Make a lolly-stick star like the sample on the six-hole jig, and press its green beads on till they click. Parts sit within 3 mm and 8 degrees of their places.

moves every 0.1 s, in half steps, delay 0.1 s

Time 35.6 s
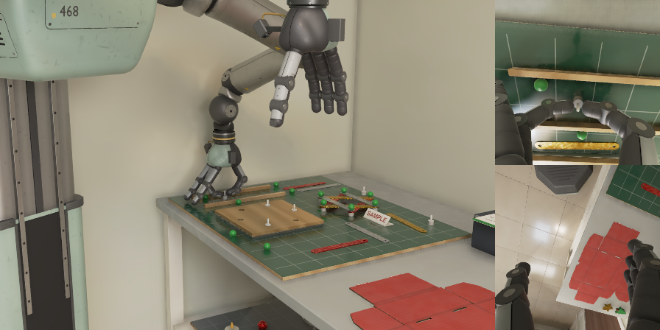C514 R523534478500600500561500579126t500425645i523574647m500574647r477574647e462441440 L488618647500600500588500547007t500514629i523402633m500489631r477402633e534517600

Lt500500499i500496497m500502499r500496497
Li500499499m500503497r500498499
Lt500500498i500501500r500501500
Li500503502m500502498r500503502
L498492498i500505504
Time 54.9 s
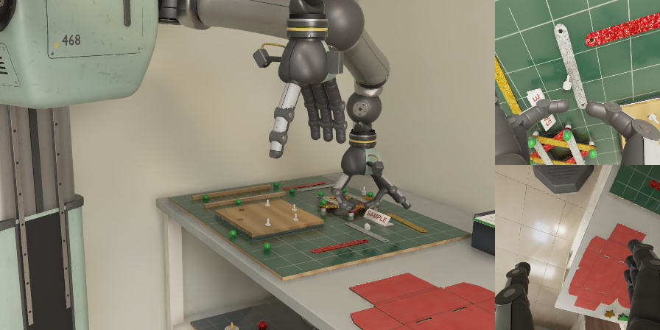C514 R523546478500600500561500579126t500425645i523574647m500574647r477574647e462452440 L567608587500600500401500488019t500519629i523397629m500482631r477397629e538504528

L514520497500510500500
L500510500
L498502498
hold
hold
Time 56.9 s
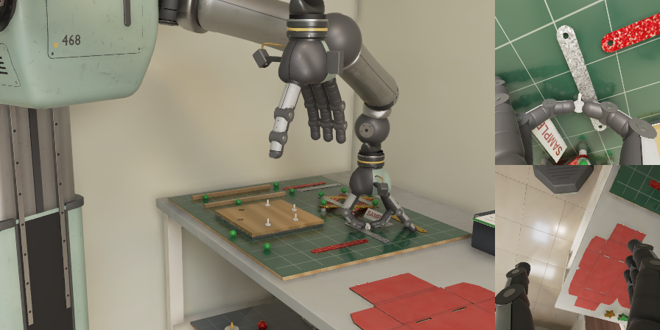C514 R523546478500600500561500579126t500425645i523574647m500574647r477574647e462452440 L571619586500600500400500495008t500515629i523405635m500490630r477402633e538511531

L496486499t500497499i500501501r500506505
L498480500
L498478500r500501500
L498484498
hold
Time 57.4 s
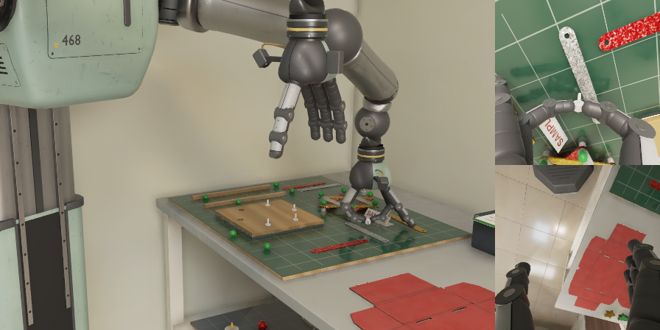C514 R523546478500600500561500579126t500425645i523574647m500574647r477574647e462452440 L571615587500600500400500495007t500514629i523406637m500489631r477408638e539510530

Lr500503502
Lr500506504
L496496501
L496486501
L498474498500498500500
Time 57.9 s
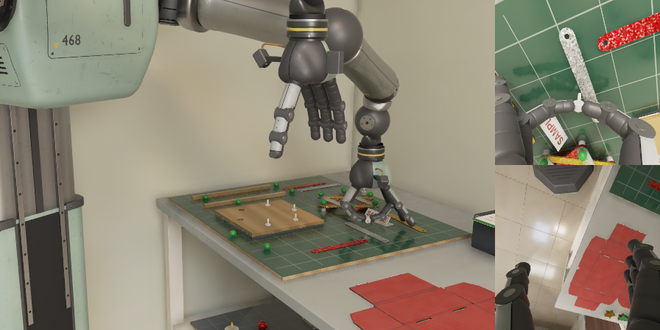C514 R523546478500600500561500579126t500425645i523574647m500574647r477574647e462452440 L571615586500600500400500495007t500514629i523406637m500489631r477412640e539509530

L500460500498492498500
L502450500493486497500e512460510
L506452501489476496500
L508462500485468495500
L508478500484466493500
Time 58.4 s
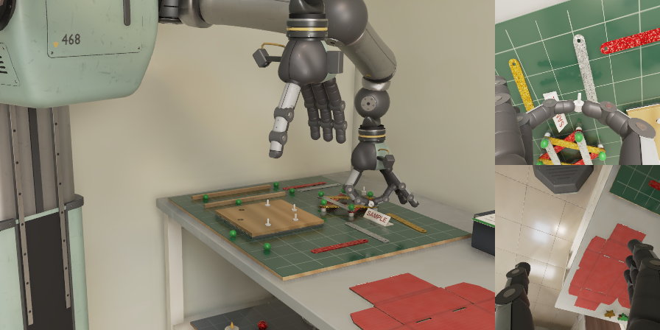C514 R523546478500600500561500579126t500425645i523574647m500574647r477574647e462452440 L572603586504600493403502478007t500514629i523406637m500489631r477413641e542499533

L508490500484466493500
L510496500484464491500
L510498500486464491500
L508498498485466489500
L508496498487466488500
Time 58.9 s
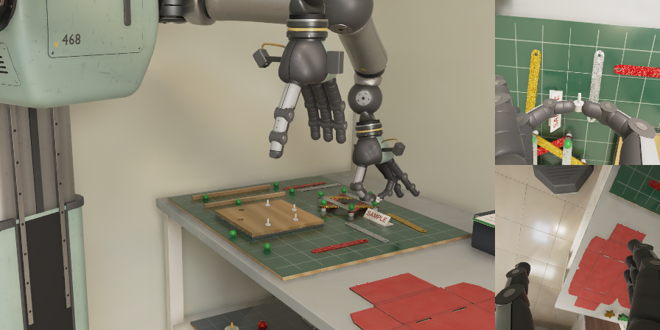C514 R523546478500600500561500579126t500425645i523574647m500574647r477574647e462452440 L576602586514597483414504450007t500514629i523406637m500489631r477413641e544496539

L508498500489464486500e505482515
L508498498489464486500e504484509
L506498499489466486500e503490505
L508498498491466486500
L510498498492464483500
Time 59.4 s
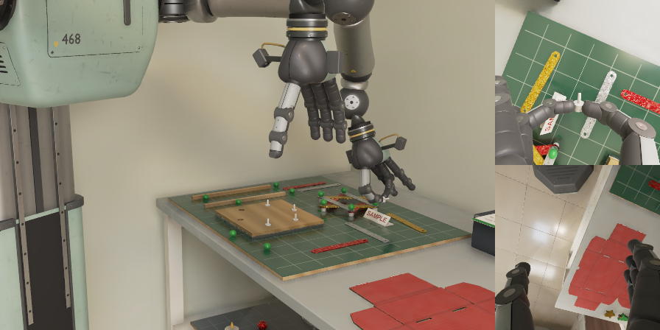C514 R523546478500600500561500579126t500425645i523574647m500574647r477574647e462452440 L579603586532593480435507424007t500514629i523406637m500489631r477413641e545492542

L507498496494466483500
L507496496494466483500
L507496496494466483500
L509498496496464482500
L509500496498464482500
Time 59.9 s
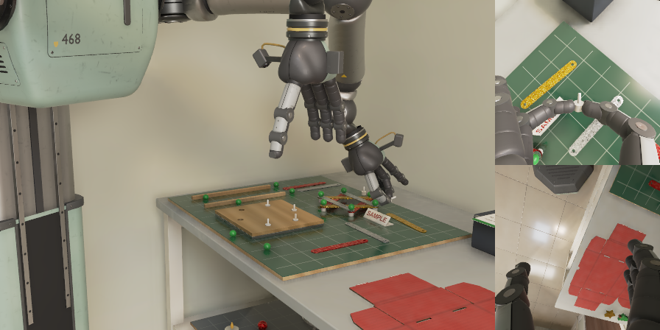C514 R523546478500600500561500579126t500425645i523574647m500574647r477574647e462452440 L582602585552585489465510407007t500514629i523406637m500489631r477413641e544489538

L507500494499466484500e478498453
L507498494501466484500e472510434
L509498494503464483500e463514428
L509498494502464481500e464516434
L509500494503464483500e461520439
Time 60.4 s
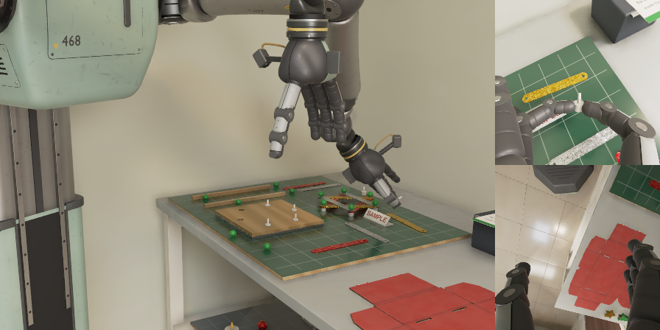C514 R523546478500600500561500579126t500425645i523574647m500574647r477574647e461452440 L586603585564576509498513401007t500514629i523406637m500489631r477413641e538490525

Re505500505 L509498496505464483500e460528443
L509500496507462482500e453538442
L511500496509462484500e450544445
L511498494509464484500e449548451
L511500494509464484500e460538465
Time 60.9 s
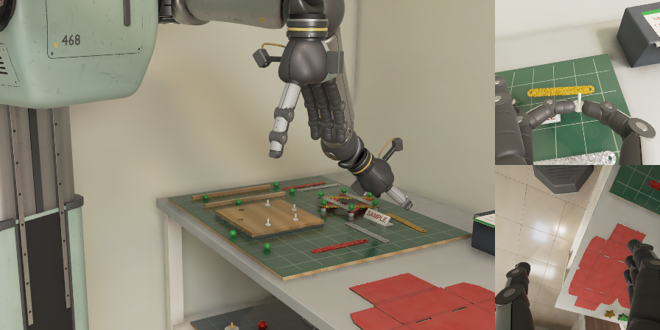C514 R523546478500600500561500579126t500425645i523574647m500574647r477574647e462452440 L589603584568565535533516407007t500514629i523406637m500489631r477413641e527498510

L511500496511464485500
L511504496511464485500
L511518496512464487500
L512526498512466489500
L506518499509478492500e507528515
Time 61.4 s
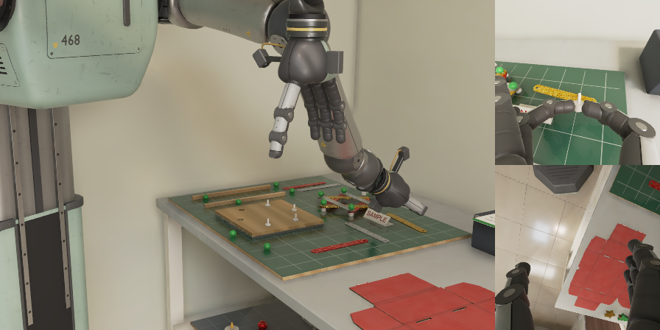C514 R523546478500600500561500579126t500425645i523574647m500574647r477574647e462452440 L593605583559551562563518424007t500514629i523406637m500489631r477413641e521505505

hold
hold
hold
L496498499
hold
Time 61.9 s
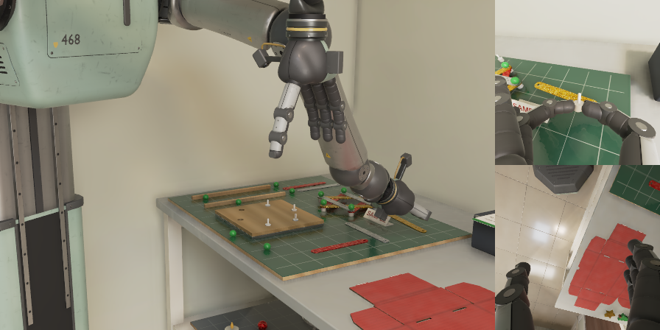C514 R523546478500600500561500579126t500425645i523574647m500574647r477574647e462452440 L593607583556548567568519429007t500514629i523406637m500489631r477413641e522509507

hold
L498498500
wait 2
R490498480
R481498457
R474498432
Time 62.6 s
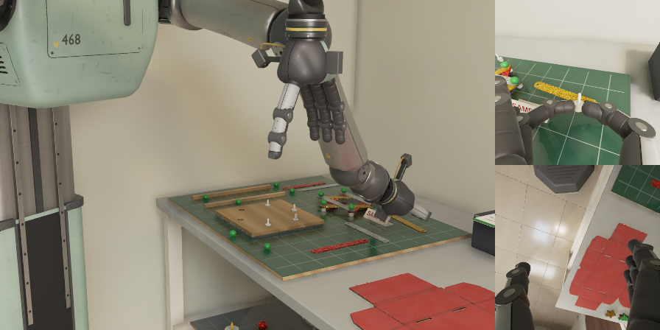C514 R521546474500600500561500579126t500425645i523574647m500574647r477574647e460452436 L594607584556548567568519429007t500514629i523406637m500489631r477413641e521509507

R469498419
R468498413
R468498415
R473498430e464494463
R479498449
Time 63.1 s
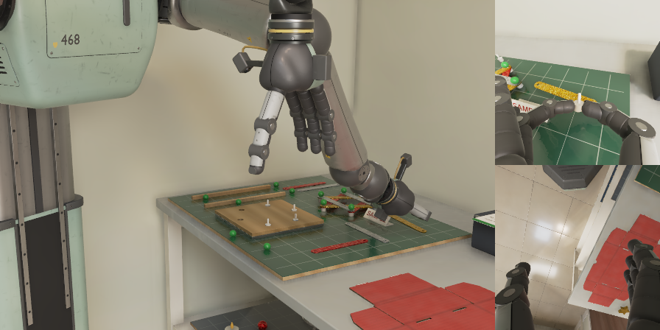C514 R514546454500600501561499579126t500425645i523574647m500574647r477574647e451452424 L593607583557548567568519429007t500514629i523406637m500489631r477413641e521509507

R487498474
hold
hold
hold
hold
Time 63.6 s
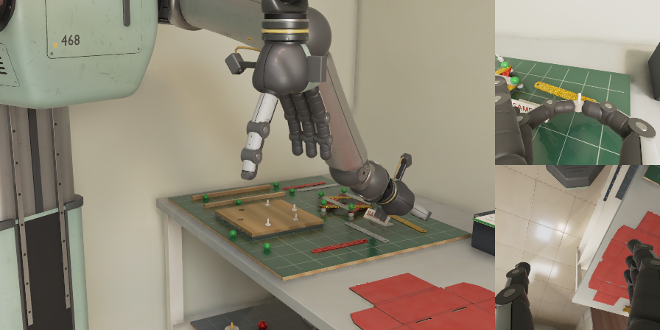C514 R513546449500600500561500579126t500425645i523574647m500574647r477574647e447451420 L593607583557548567568519429007t500514629i523406637m500489631r477413641e521509507

hold
R494496499
hold
hold
hold
L500512500502492500500e494522501
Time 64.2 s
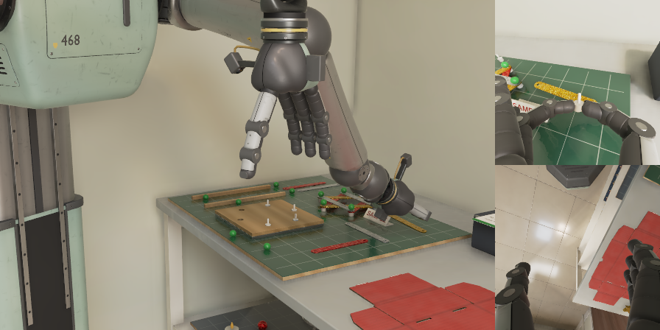C514 R512545449500600500561500579126t500425645i523574647m500574647r477574647e447450420 L593607583557548567568519429007t500514629i523406637m500489631r477413641e521509507

L502526500504486497500e486544503
L500532500504490497500e482552504
L498530498e482546502
L496526499e484538501
L496518501e488528502
